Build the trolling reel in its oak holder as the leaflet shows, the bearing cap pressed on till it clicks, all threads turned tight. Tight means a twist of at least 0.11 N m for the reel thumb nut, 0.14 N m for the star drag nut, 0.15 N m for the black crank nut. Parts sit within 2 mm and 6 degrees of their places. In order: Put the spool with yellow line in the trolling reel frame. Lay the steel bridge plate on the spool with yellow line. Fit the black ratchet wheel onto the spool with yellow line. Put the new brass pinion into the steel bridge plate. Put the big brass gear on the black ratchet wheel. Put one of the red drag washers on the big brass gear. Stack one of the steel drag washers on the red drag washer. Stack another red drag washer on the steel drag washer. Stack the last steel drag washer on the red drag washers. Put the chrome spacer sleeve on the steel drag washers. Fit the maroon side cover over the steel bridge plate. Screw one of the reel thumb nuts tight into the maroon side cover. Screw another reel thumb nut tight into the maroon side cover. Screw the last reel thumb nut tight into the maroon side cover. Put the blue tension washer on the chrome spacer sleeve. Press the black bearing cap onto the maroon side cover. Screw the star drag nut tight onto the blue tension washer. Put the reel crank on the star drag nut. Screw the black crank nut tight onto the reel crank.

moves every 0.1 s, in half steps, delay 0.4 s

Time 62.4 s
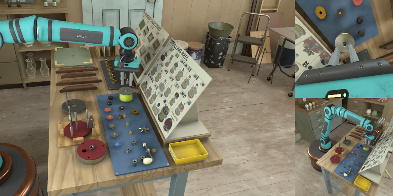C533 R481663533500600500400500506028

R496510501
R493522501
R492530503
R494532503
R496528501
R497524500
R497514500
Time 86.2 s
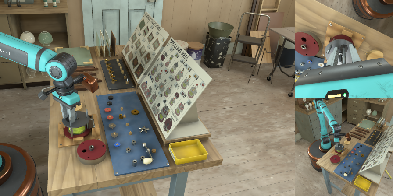C533 R428667465500600500422500563033

R499426501
R499404501
R499400501500502500500
R501412504500506500500
R516440510500512500500
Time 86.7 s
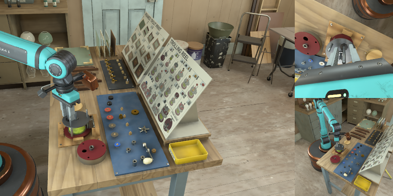C533 R428663465500600500422500563033

R534468520500520500492
R561502536500528500500
R583524550500534500500
R597542558500536500500
R603552558500534500500
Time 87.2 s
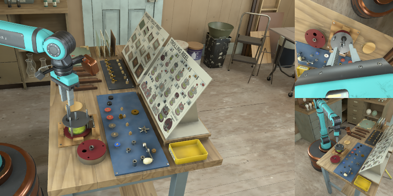C533 R429646466500600500425500566033

R603560558500534500500
R600562558500532500500
R600566558501532499500
R597566558500530497500
R594564556500530497500
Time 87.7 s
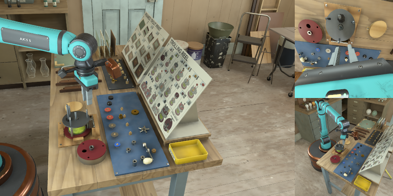C533 R448652476500600500442500582025

R587560551500528497500
R571548540501524499500
R549534530501518499500
R525518517
hold
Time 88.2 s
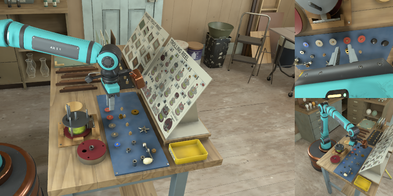C533 R469666488499600500463500593025

R501500501
hold
hold
hold
R497508500
